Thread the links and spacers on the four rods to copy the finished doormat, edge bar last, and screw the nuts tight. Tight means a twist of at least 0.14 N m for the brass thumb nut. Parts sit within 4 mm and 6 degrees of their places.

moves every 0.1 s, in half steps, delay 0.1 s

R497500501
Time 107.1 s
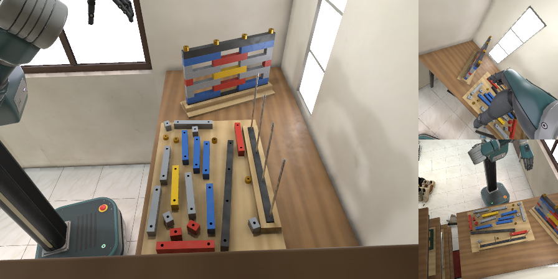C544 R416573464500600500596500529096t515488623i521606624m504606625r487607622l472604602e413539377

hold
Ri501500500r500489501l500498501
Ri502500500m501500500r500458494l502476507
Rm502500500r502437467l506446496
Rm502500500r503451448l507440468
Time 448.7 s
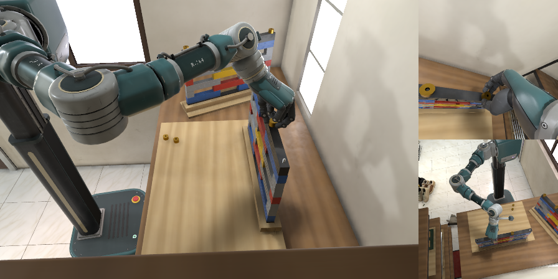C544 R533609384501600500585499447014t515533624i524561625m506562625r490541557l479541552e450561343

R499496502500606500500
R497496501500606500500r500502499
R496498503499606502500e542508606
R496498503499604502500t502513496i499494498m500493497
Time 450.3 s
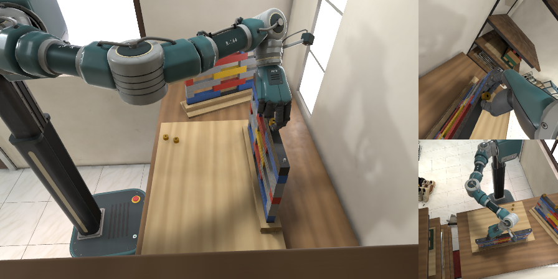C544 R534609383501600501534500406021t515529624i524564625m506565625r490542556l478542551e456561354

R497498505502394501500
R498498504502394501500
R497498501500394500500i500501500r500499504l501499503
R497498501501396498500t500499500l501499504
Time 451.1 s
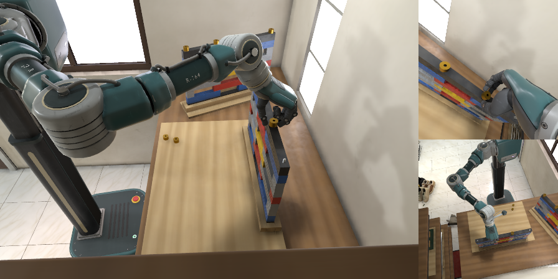C544 R533609383499600499597502525022t514528624i524565625m506565625r490540562l478540557e440564332

R499498502503412499500r500500502l500500501
R500494500502412501500
R499498502502408501500r500500502
R499500502502404501500t501501500m500499500l501499501
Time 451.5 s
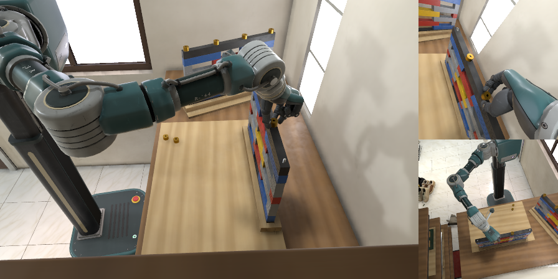C544 R533609383499600499564501577022t514528624i524565625m506565625r490540565l478540559e445565337

R496500503501428498500t501505500i500496500m500495500
R495498504
R495496502498496499500t500499500i500496500
R496496500499506502500t500505499i499500500m500499499
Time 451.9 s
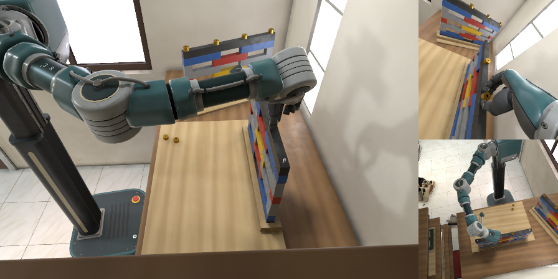C544 R534609383500600500529500596017t515530625i524562625m506562626r490540566l479539560e450566343

R497498501499532502500t501512496i499497498m500495497r500500498l500500498
R497500501498568499500t502517495i498494498m500492496r500500497e464492450
R495498502499588497500t502515495i499494498l501500497
R495496502501590498500i499493498m499492497r500500497
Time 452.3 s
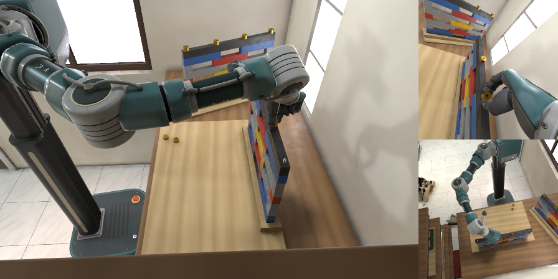C544 R533609383499600499557501582014t515532624i524562625m507562625r491540564l479539558e443565335

R498498504501588498500r500500497l501500497e478480474
R498498504499588497500r500500497
R497496505498588499500r500500497l500500498
R498498504500592500500r499500497l500500498e516504513
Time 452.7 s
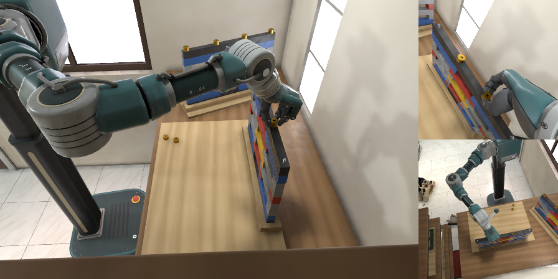C544 R533609383499600500594501533014t515533623i524562625m506562625r491539560l480539555e440561331

R498498504500600500500
R498498504498604499500
R498496504498606499500r500501499l500501499
R499496502498606499500
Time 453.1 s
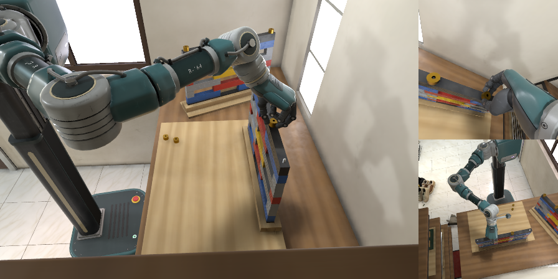C544 R533609384499600501593501464014t515533623i524562625m506561625r490539558l479539553e447562339

R499498502500606500500
R497498501500604500500r500502499l500501499
R496496503499604502500
R496496503499606502500
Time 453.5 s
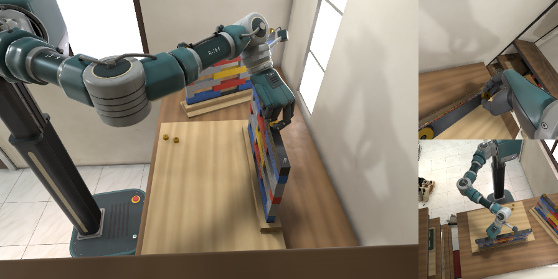C544 R534609384501600502545501411014t515532624i524561625m506561625r490541557l478541552e457563356

R496498503497604501500t501512496i499494498m500494497l500501499
R495498502497574501500t501505499i499498499m500497499l500501500
Rt501500500i500501500m500501500l500499500e509474537
R495496502500474500500t501499500i500501500l500499501
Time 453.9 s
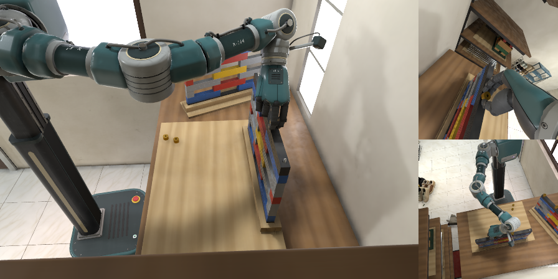C544 R534609384501600500486500401015t514532624i524562625m506562625r490542557l478542551e462564371

R495498502502428501500t501498500i500502500m500501500
R496498500502402501500
R496498500500394500500
R496498503500394500500
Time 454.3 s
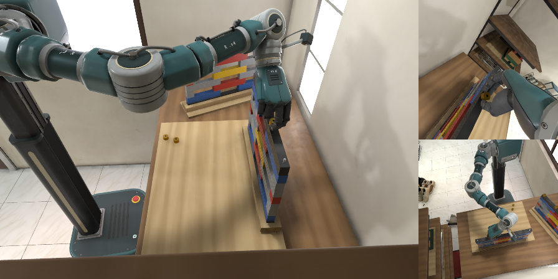C544 R534609383500600501536501407019t515529624i524564625m506563625r490542557l478541552e456565354

R495500504502394501500
R496500503502394501500
R496500503502394501500m500502500r500499502l501500502
R497498501502394501500
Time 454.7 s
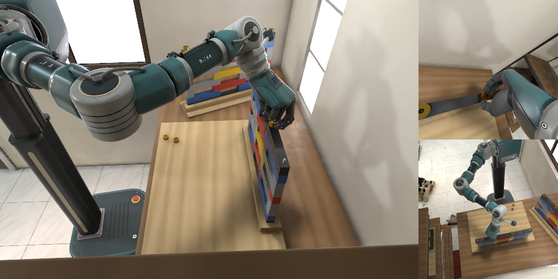C544 R533609383499600500590501457020t515529624i524564625m506563625r490542557l478541552e446566338

R499498502503396499500
R499498502503402499500r500500501l500499501
R499498502503408499500r500500501e488464484
R497498501503412499500r500500502
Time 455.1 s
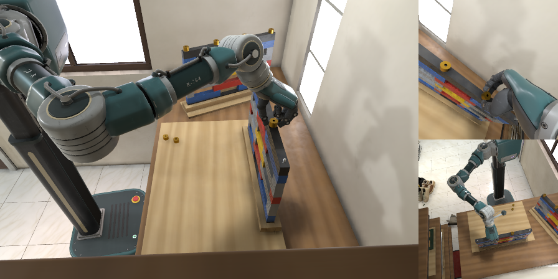C544 R533609384498600500596502527020t515529624i524564625m506565625r490541559l478540554e441565332

R498494499503414499500t500499500i500501500l500500502
R497502501502410501500m500501500r500500502l501500503
R502498501502406501500r500500502l501500503
R499498502500404500500i500501501r500500502l500500502
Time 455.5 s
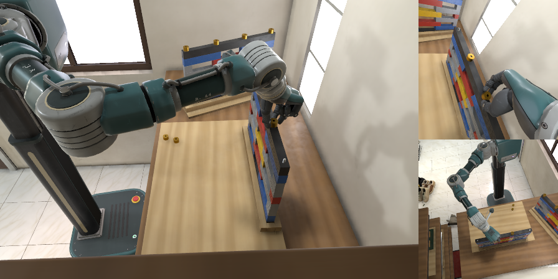C544 R533609383499600499562501578022t515528624i524565625m506566625r491541561l479540556e445566337

R495498504501432498500m501500500r500500502l500500502
R495498504501468498500r500500502
Rr500500502
R496496500t500500501r500500502
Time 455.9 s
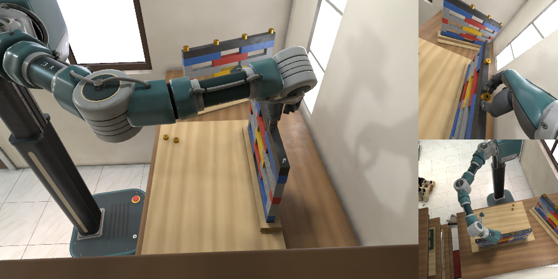C544 R534609384500600500527500596023t515528624i524566626m507566625r491541564l479539559e450566344

Rl500500501
hold
hold
R496498503501502498500
Rt500505500i500494500m500495500
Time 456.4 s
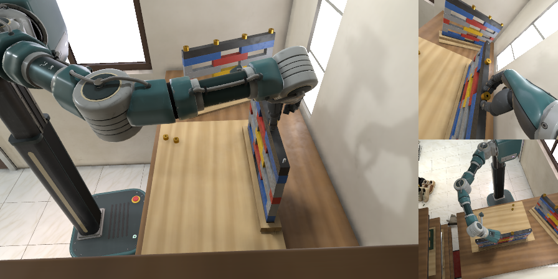C544 R534609383500600500527500596023t515528625i524566626m507566625r491541566l478539560e450566344

R495498502501502498500t501505499i500497499m500498499
R495498502501504498500t500502500i500498500m500499500
R496500503500506500500t500504499i500498500m500498500
R496498503500520500500t501510498i499494499m499495499r500500499l500500498
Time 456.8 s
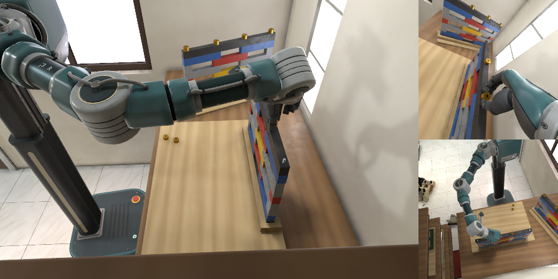C544 R533609383501600501530499596018t515531625i524563626m507564625r491541566l478539560e449567342

R496498503500552500500t502516495i499491497m499491497r500500497e468494459
R495498502500582500500t502518494l501500497
R495498504499592497500t502516495r499500497
R497498505499590497500t502514496i498493498r499500497l501501498e473478467
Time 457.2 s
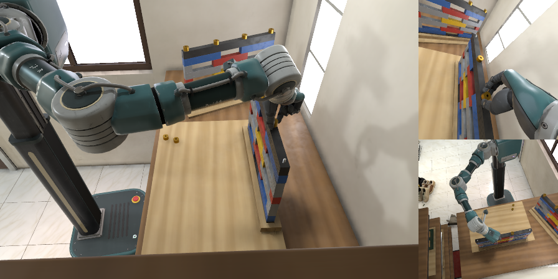C544 R533609383500600500565500576014t514533624i524561625m506562625r491540563l479540557e442565333

R498498504501586498500t502513496r500500497l500500498
R498498504500586500500m500493497r500500497l500500498
R498498504500590500500t502512496i499494498r500501497l500500498
R498498504498598499500t502511497m500494498l500501498
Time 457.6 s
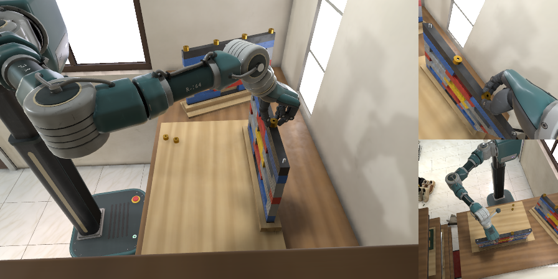C544 R533609384500600500597500524014t514533624i524561625m506562625r490540559l479540554e440561332

R498498504498604499500r500501498l500501498e536510538
R498498504498606499500r500501498l500501498
R498498504500606500500t502511497
R496498503500606500500
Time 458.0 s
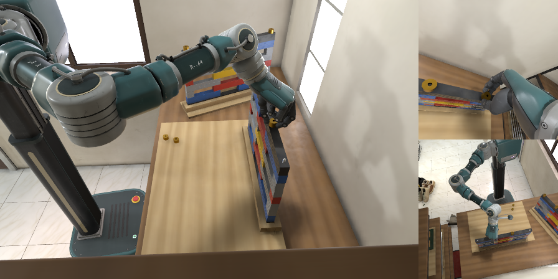C544 R533609384501600500589499454014t515532624i524561625m506562626r490542557l478541552e449562342

R496498503497606501500t502510497i499495499r500501499
R496498503497606501500m500495498
R496498503499606502500
R496498503500606500500
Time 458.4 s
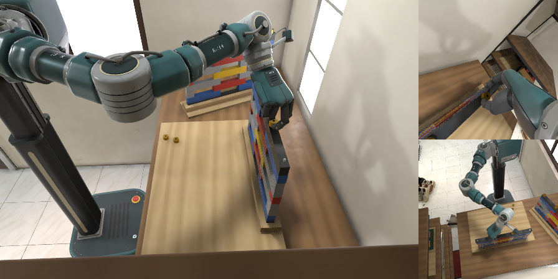C544 R534609384501600499534499406014t515532624i524561626m506562626r490543556l478541551e459564360

R495498502499588502500t501505499i499498499m500497499e533484598
R494498503499550502500t500501500i500499500m500499500
R495496502500498500500t500499500i500501500m500501500
R495498502502444501500t500499500i500501500m500501500
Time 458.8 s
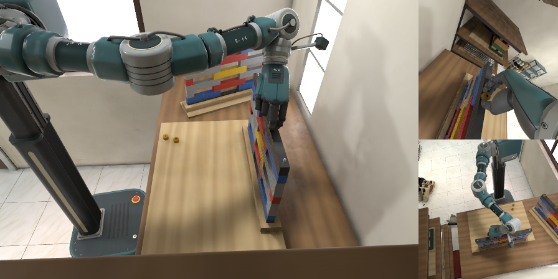C544 R534609384500600499485499401016t515531625i524562626m506563626r490543556l478541551e462562370

R495498502502410501500t500498500i500502500m500502500
R495500502499396502500t500497500i500502500m500503500e461490405
R496500503500394500500t500496500i500503500
R496498503502394501500t500498500r500499502l500500501
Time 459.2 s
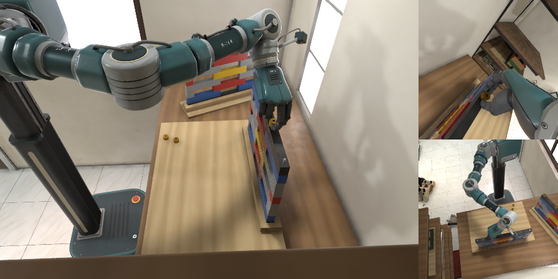C544 R533609384500600499546499411022t515528625i524564626m506566626r490543556l478541551e455560352

R496498503502394501500r500499504
R495500502500394500500t500501500l501498505e448502425
R496498503502394501500i500500499m500499499r500499506l500499503
R497496501502396501500l501498504
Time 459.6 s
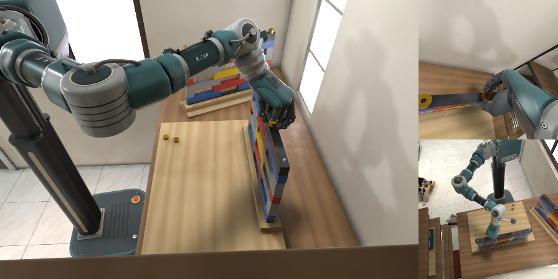C544 R533609384500600498594500467024t515527625i524566626m506567626r490542560l478540555e445560336

R498500499503400499500r500499505l501499503
R498498499503408499500r500500502
R500498500503414499500r500500501l500500502
R499498502503414499500
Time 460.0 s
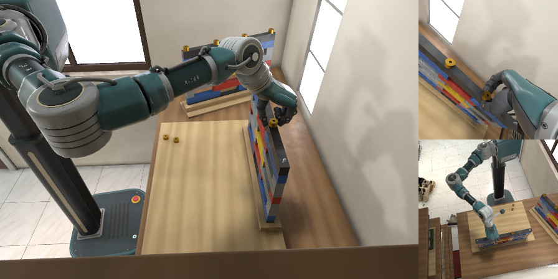C544 R533609384500600499594500535023t515528625i524566625m506566625r490541565l479539558e440563331

R499498502502412501500r500500501e518516521
R497498501502410501500
R499498502502404501500
R497500501501416498500t500505499i500497500m500496500
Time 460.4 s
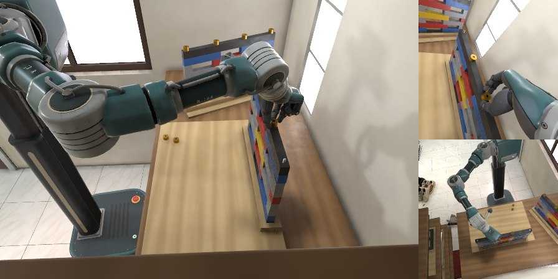C544 R533609383500600500556500583023t515528625i524566625m506566625r490541566l479539559e446566338

R498498504501452498500i500496500m500495500
R495498502t500505500i500496500
R495496502500502500500t500502500i499500500m500500499
R495498502500520500500t501508497i499499499m500497498r500500499l500500499
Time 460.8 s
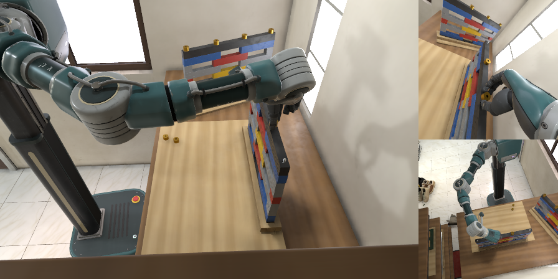C544 R533609384501600501529499596017t515530625i524562625m506563626r490541566l479539559e449567342

R496500503497554501500t502514495i499496498m499493497r500500497l501500497e469494460
R496498503498582499500t502516495i499494498m499492497
R496496503499592497500r500500497l501501497
R496496503501590498500r500500497e471476466
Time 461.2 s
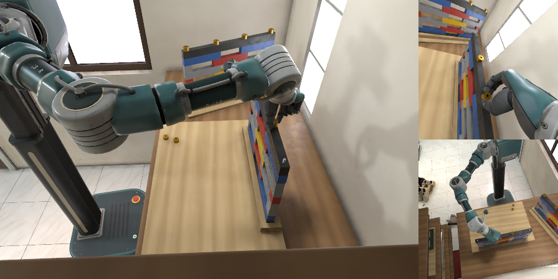C544 R533609383500600500565500576014t515533623i523562624m506562625r491540563l479539556e442565333

R497496505501588498500t502513496i499493498m500492497l500500498
R497496505500586500500r499500497l500500498
R498498504500590500500
R498498504498598499500r500501497l500501498e525508525
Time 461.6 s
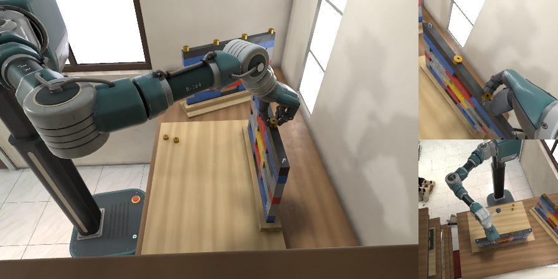C544 R533609384500600500597500524014t514533624i523562624m506562625r490540560l479540554e440561332

R498496504498604499500
R498498504498606499500
R498496504498604499500r500501498l500501499
R498498504498604499500e554488580
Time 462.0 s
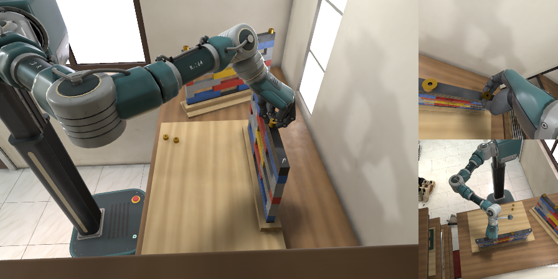C544 R533609384501600500589499454014t515533624i524562624m506562625r490541557l479540552e449562341

R497498501500606500500
R497496501499606502500
R496498503499606502500
R496496503499606502500e544504611
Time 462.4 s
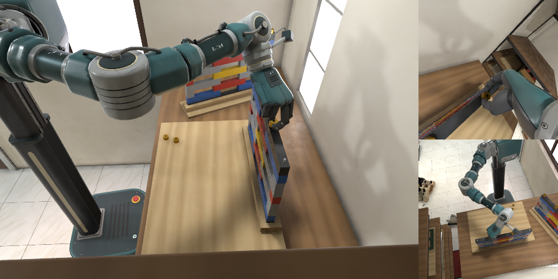C544 R534609384500600500535500406014t514533624i523561624m506562625r490542556l478541551e459562359

R495496502499588502500t501508498i499497499m500496498r500501500
R494496503499550502500t500501500i500499500m500499500r500500499
R492498502499518502500t500499500i500501500m500501500r500499500
Rt501498500i500501500m500501500r500499500
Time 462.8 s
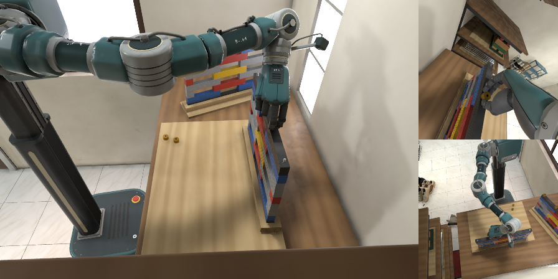C544 R534609384499600500485499401016t514532624i524562625m506563625r490542556l478541551e463562372

Ri500502500
Rm500501500
hold
R497498501501482498500
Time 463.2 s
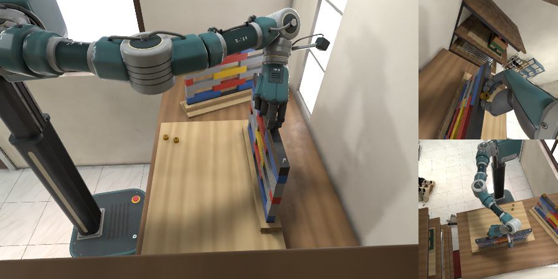C544 R533609384499600499485499401019t515530624i524564625m506564625r491541556l478541551e463562372

R500498500504442497500
R498498499503408499500
R496498500503396499500
R495498502502394501500i500498500
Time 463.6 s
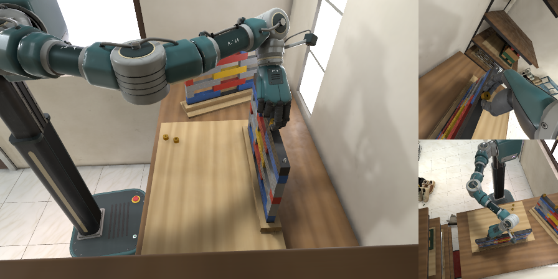C544 R534609384500600501529501404020t515530624i524565625m506564625r491541556l478541551e457562356

R496498503500394500500
R496498503500394500500t499500500
R497498501502394501500
R497498501502396501500
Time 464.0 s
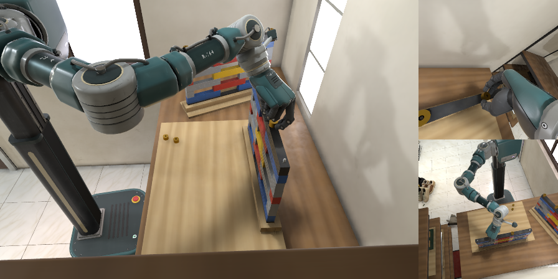C544 R533609384499600500587501450019t515530624i524563625m506564625r491541556l478541551e447563339

R497500501503398499500
R497498501503400499500
R497498501503406499500e482490479
R498498499502410501500
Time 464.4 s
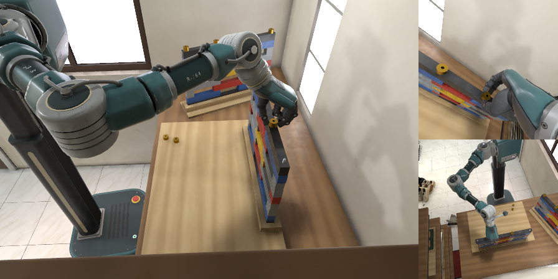C544 R533609384499600499598501520019t514530624i524563625m506564625r491541556l478541551e440564332

R500496500503412499500
R499498502502412501500i500499499
R499498502502410501500
R497498501502404501500
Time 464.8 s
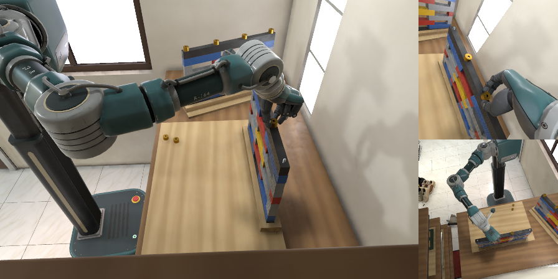C544 R533609383499600499567501574019t514530624i524563624m506564625r491541556l478541551e444566336

R496500503503418499500t501504500i500503501m500496500r499499510l501498508
R496500503501456498500t501505499i499500500m500497499r499499509
R496498503498490499500t502511497i499497499m500495498r500500504l500499504
R495496502498504499500t502516495i499493498m500494497r500500497l500500498
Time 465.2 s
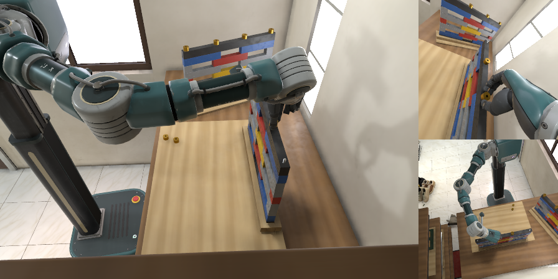C544 R534609383500600500529500596017t515531624i523564625m506562625r490540564l479539558e450567343

R496496503498524499500r500500497e489494483
R498498504498560499500m500493497r500500497l501501498
R496496503498586499500r500500497l501501498
R495496502501594498500t501513496l500501498
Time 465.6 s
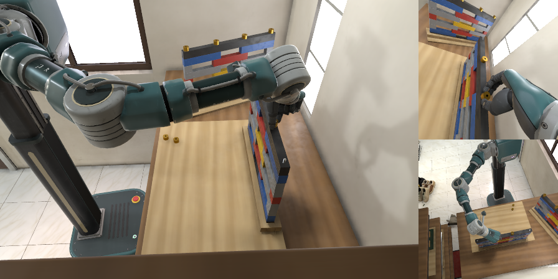C544 R534609383499600499554501584014t515532624i523562624m506562625r490540561l479540555e444566336

R496496503501592498500t501514496i499495499r500501497l500500498
R498498504501590498500l500500498e486478483
R498498504501588498500r500501498l500501498
R498498504500592500500
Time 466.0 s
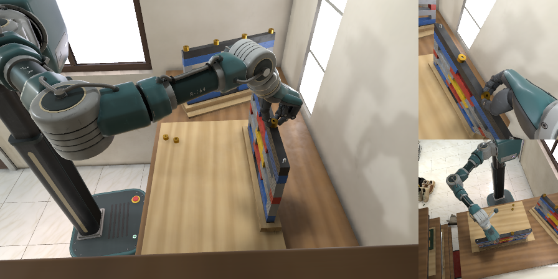C544 R533609383499600500594501535014t515533624i523562625m506562625r490541557l479540552e440562331

R498498504500598500500
R498498504498604499500i499494498r500501499l500501499e539506542
R498498504498606499500
R498498504498606499500
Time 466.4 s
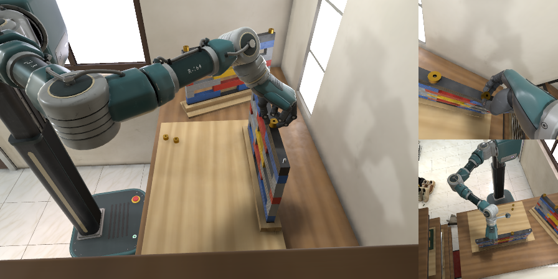C544 R533609384500600501594501467014t515533624i523562624m506562625r490542556l478542551e447562339

R498498504500604500500
R497498501499604502500
R497498501499606502500
R496498503499606502500
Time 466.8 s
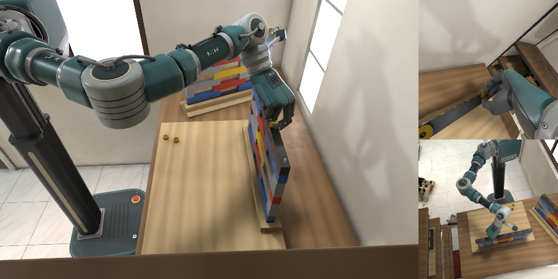C544 R534609384501600501548501412014t514533624i523562624m506562625r490542556l478542551e457563355

R495498502499604502500t502513496i499495499r499501500e541488607
R493498501499576502500t501506498i500498499m500497499
R495496502497538501500t500499500i500501500m500501500r500499500
R495498502499482502500r501499500
